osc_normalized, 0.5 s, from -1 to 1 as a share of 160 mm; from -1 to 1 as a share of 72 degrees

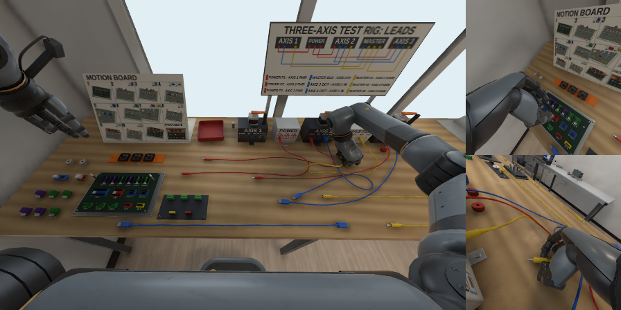R 545 -497 -1, 16 -20 -97, -88 -47 -5, 0, tips 17 34 107, 25 55 108, 6 44 68, -13 40 60. L 421 401 284, -2 -25 -97, -41 -88 23, 20, tips 16 -28 124, 25 -65 124, 6 -65 124, -13 -41 66. Base. Camera 126 1 558, 62 0 -78, 1 -100 0

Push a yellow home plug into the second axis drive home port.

[-0.009, 0.016, 0.254, 0.021, -0.007, 0.031, 1.00, 0.003, 0.033, -0.017, 0.000, -0.025, -0.018, 0.000, 0.007, -0.019, 0.000, 0.006, -0.010, 0.000, 0.000, 0.000, 0.000, 0.000, 0.000, 0.59, 0.000, 0.000, 0.000, 0.000, 0.000, 0.000, 0.000, 0.000, 0.000, 0.000, 0.000, 0.000, 0.000, 0.000, 0.000]
